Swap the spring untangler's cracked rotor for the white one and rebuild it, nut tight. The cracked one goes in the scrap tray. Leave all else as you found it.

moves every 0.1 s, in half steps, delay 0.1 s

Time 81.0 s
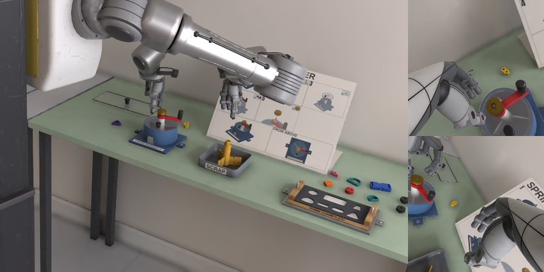C527 R544698694500600500476500597050t513517634i526584636m507583635r489544571e560627584 L486707708500600500488500401036t514475634i526424635m507423635r489456571e418619727

L508498418
L546500423
L579500463
L562500517i500512499
L514498561i500507499m501512498e476492518
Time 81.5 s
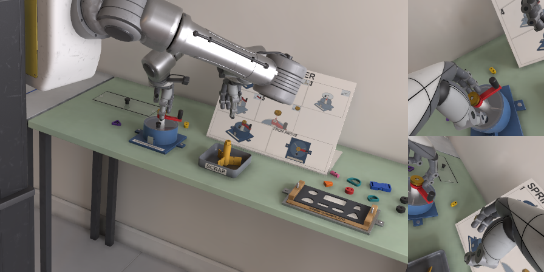C527 R544698694500600500476500597050t513517634i526584636m507583635r489544571e560627585 L497708698499600500488500401038t514475634i526423635m506418636r489456571e430622719

L450496568i500501500m500507498
L415498536m500501500
L431500483
L482500434t501492499
L546500427t500498500
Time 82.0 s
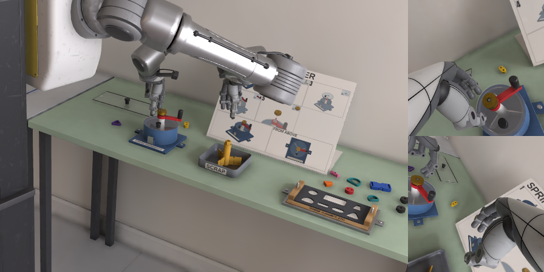C527 R543698694501600500476500597050t513517634i526584636m507583635r489544571e560627585 L486707700501600500488500401035t514475634i526424635m506424635r489456571e422621724

L582500460
L563498516i501511499
L513498559i500507499m502511498e478492518
L450498568i500501500m501506498e439490542
L416498538m500501500e433492541
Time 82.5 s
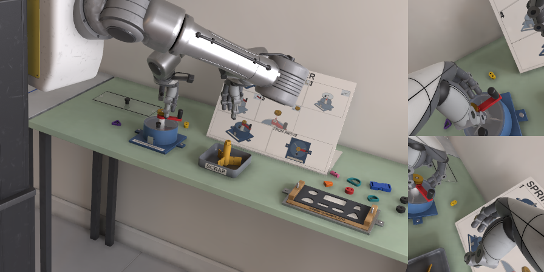C527 R545698694500600500477500597050t513517634i526584636m507583635r489544571e560627584 L492708705500600500488500401044t513484635i526424635m507424635r489456571e425621723

L433498482i500499500e471504514
L482498434t501492499e522518482
L547500429t500498500e563520457
L585500457e571514451
L573498495t500501500i500510499e543502471
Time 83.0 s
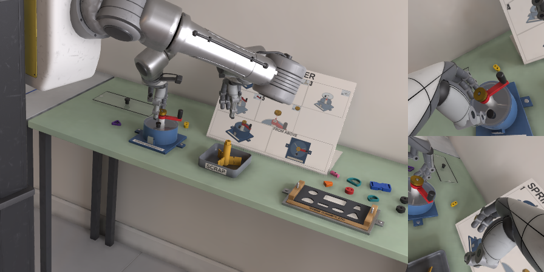C527 R544698695501600500476500597050t513517634i526584636m507583635r489544571e560627585 L493708697500600500489500401043t514475634i526418636m505413638r489456571e429623720

L531496527i499507499m502512497e504494499
L480492534i500501500m501509497e472490523
L451488521m500501499
L457492509
L482496503m500498501
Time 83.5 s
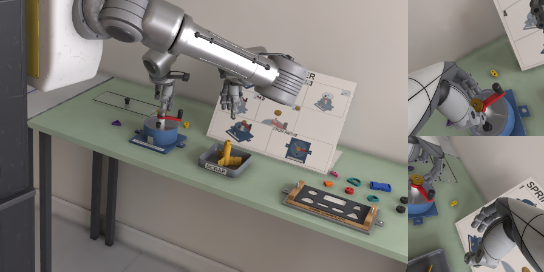C527 R544698694501600500476500597050t513517634i526584636m507583635r489544571e560627584 L492706702500600500488500401035t514475634i526424635m507424635r489456571e425621723

hold
hold
hold
hold
L496498501
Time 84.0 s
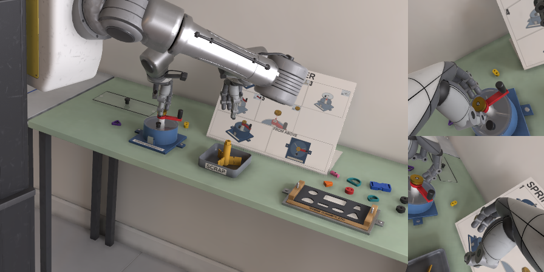C527 R544698694500600500477500597050t513517634i526584636m507583635r489544571e560627584 L492706701500600500488500401036t514475634i526424635m507423635r489456571e425621723

L497498502
hold
hold
hold
L497500500t501496500i500503500m500504500
L497502500t501495500i500504500m500505500
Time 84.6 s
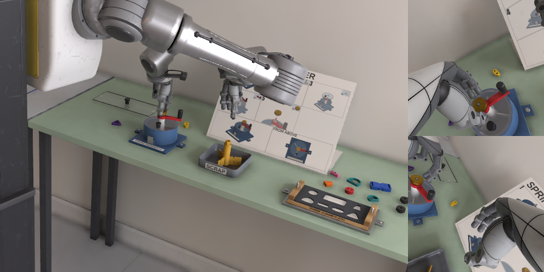C527 R544698694500600500476500597050t513517634i526584636m507583635r489544571e560627584 L492706702500600500488500401034t514475634i526424635m507424635r489456571e425621723

L497504500t501495500i500505500m500505500
Lt500501500i500505500m500505500
Lt500501500i500505500m500505500
L497500500i500505500m500505500
Li500505500m500501500
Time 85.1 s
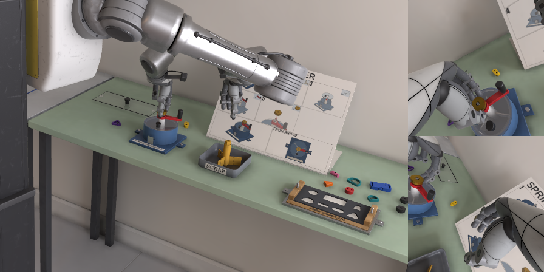C527 R544698694500600500476500597050t513517634i526584636m507583635r489544571e560627584 L492707702500600500488500401026t515474634i526432636m507432636r489456571e425621723

L496500495t500497500i500501500m500501500
Lt502477494i498509497m499510496r500500499
L497498492t505459483i496519492m499520490r500500497
Lt507449472i495527487m498527485
L496498495t506456478i496525489m498525487r500500497
L498498494t506452474i494526488m498527485r500500497
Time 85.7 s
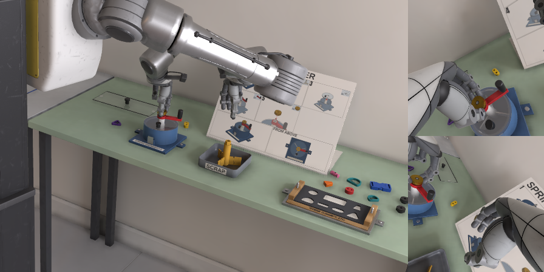C527 R544698694500600500476500597050t513517634i526584636m507583635r489544571e560627584 L492707701500600500488500401019t516468633i530435635m508431636r489456568e425622723

L498498494500508500500t506453474i491523489m496528484r500500497
L496498495500546500500t506453474i493525488r500500497
L492498496500584500500t506454475i496527488r500499497
L493498497497606500500t506454475i492524489r500499497
L494498499497606500500t506455475i489518492m498531483r500499497
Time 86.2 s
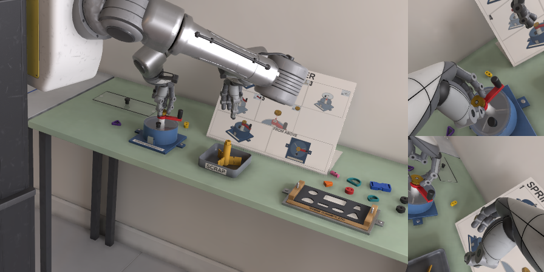C527 R544698694500600500476500597050t513517634i526584636m507583635r489544571e560627584 L492707701500600501451501413018t516466633i529436634m507429636r489456563e419613728

L487498502500568500500t506454474i496523489m498529485r500499498
L482496506500526500500t506454474i503524489
Lt506458475i502522490r500498499
Lt505463478
Lt502474485i503521492m498529486
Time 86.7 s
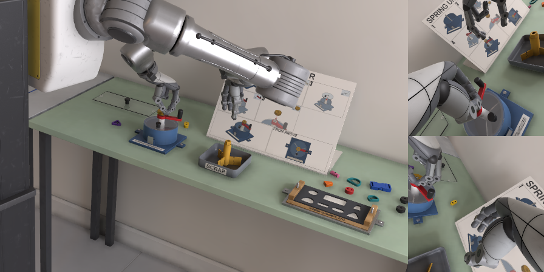C527 R545698693500600500477500597050t513517634i526584636m507583635r489544571e560627584 L494707698501600500419500441000t520448626i519440633m507430636r489454560e415608731

L481498526t500485493i502514495m498522490r500501502
L485496528t497509504i501498500m499506497r500503507
Lt495526507i501485501m499495499r500501507
L484498529t495530507i502485501m501493499r500503508
Lt494534507m500492500r500501505
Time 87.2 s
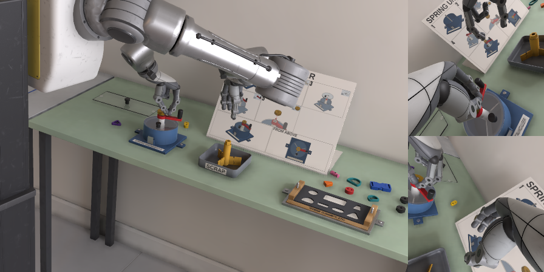C527 R545698694500600500477500597050t513517634i526584636m507583635r489544571e560627585 L494707698501600498419500441004t519450628i524431634m507428635r489455567e415608731

Lt493537506m500496500
Lt493540505i501497501
L476504525504494502500t493538503m500501500
L494500505500486500500t499504500
L502498496501472502500t502487500i500501500
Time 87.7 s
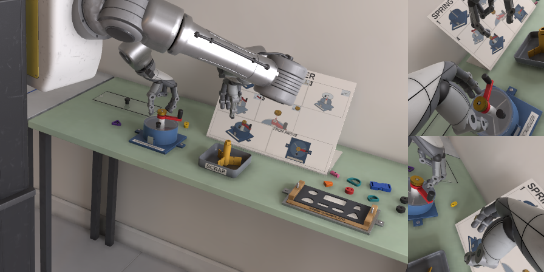C527 R543698695501600500476500597050t513517634i526584636m507583635r489544571e560627585 L491707703501600499423500436054t511493634i526423636m507423635r489456571e413608732

L504496492501466502500t503483500
L501496494501464502500t502488500
L497496500500464500500
L494498502500464500500
L496498501502466499500
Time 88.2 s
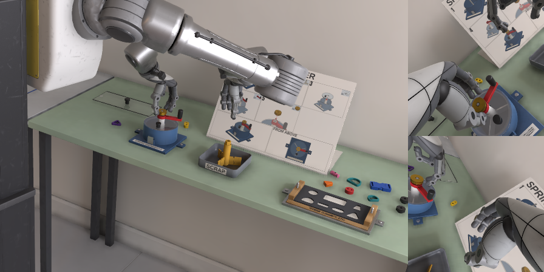C527 R544698694500600500477500597050t513517634i526584636m507583635r489544571e560627584 L492706702500600499444500417036t514475634i526423636m507423635r489456571e418613729

L499498498503466500500
L499496498501464502500
L499496498500466500500
L497498500500480500500
hold
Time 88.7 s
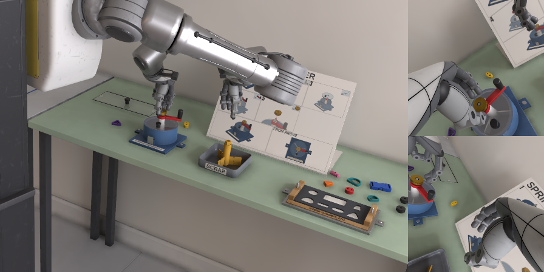C527 R544698694500600500476500597050t513517634i526584636m507583635r489544571e560627584 L492706702500600500472500404036t514475634i526424636m507423635r489456571e423617725

hold
hold
L497502500t500499500i500503500m500502500
L497504500t501496500i500506500m500505500
L496504501i500506500m500505500
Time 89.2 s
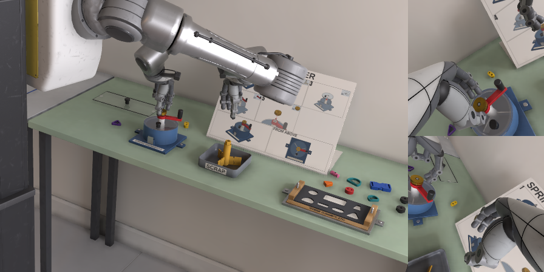C527 R544698694500600500476500597050t513517634i526584636m507583635r489544571e560627584 L492706702500600500472500404034t514475634i526425636m507424635r489456571e423618725

L496502501t501496500i500506500m500505500
L498502501t500501500i500506500m500505500
Lt500501500i500506500m500505500e496510498
L496500498i500501500m500505500
L495498496t501490498i499506498m500504498
